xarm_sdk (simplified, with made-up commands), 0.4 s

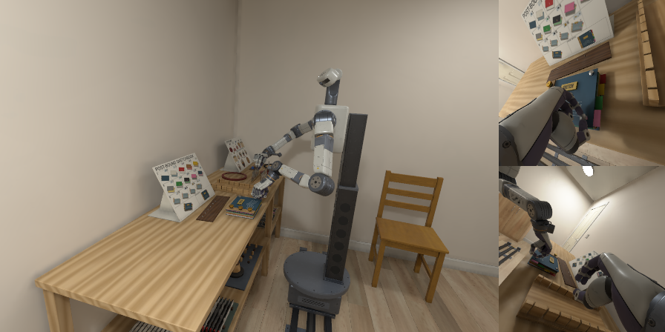R 480 -38 161, 12 64 -76, 13 75 65, 14, tips 15 32 124, 24 62 125, 7 61 125, -10 40 66, -21 39 59. L 383 254 39, 0 0 -100, -82 -58 0, 3, tips 17 -33 106, 18 -58 108, 7 -45 63, -10 -43 56, -22 -41 51. Base. Camera 41 1583 590, 29 -93 -25, -95 -31 5
right.set_servo_cartesian([479.7, -38.4, 161.0, 139.5, 0.3, 169.5])
right.set_gripper_position(128)
right.move_thumb(14.8, 31.9, 124.1)
right.move_index(23.7, 61.5, 125.1)
right.move_middle(6.8, 61.1, 125.1)
right.move_ring(-10.2, 40.3, 65.8)
right.move_little(-21.1, 39.5, 59.3)
left.set_servo_cartesian([383.4, 254.3, 39.2, -179.9, 0.2, -54.7])
left.set_gripper_position(27)
left.move_thumb(17.4, -33.3, 106.4)
left.move_index(18.3, -57.9, 108.2)
left.move_middle(6.6, -44.7, 62.7)
left.move_ring(-10.1, -43.3, 55.7)
left.move_little(-21.8, -41.4, 50.6)
base.move(0.0, 0.0, 0.0)

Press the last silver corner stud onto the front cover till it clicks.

right.set_servo_cartesian([479.9, -38.5, 160.9, 139.5, 0.3, 169.5])
right.set_gripper_position(125)
right.move_thumb(14.6, 31.7, 123.9)
right.move_middle(6.8, 61.0, 125.1)
right.move_ring(-10.3, 40.2, 65.8)
right.move_little(-21.0, 39.6, 58.9)
left.set_servo_cartesian([383.2, 253.7, 33.4, -179.9, 0.1, -54.7])
left.set_gripper_position(0)
left.move_thumb(18.0, -41.9, 101.8)
left.move_index(19.9, -48.1, 102.5)
left.move_middle(6.6, -44.7, 62.6)
left.move_ring(-10.3, -43.6, 55.5)
left.move_little(-21.4, -41.4, 50.6)
base.move(-0.2, 0.1, 0.0)
